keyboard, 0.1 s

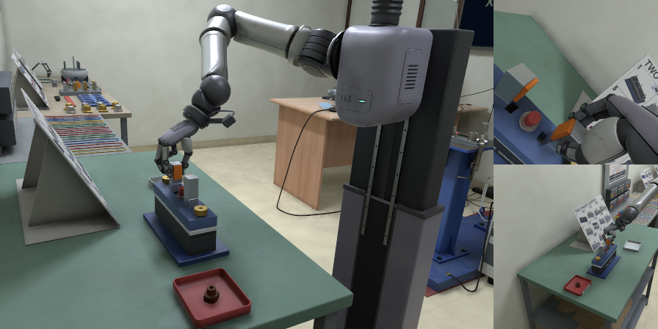R -145 296 840, 0 100 -4, -88 -2 -47, 16, tips 12 24 104, 21 51 106, 5 52 105, -8 36 47. Base. Camera 436, 2 31 95, 100 -5 0

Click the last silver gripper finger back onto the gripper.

> d1 f2 x15
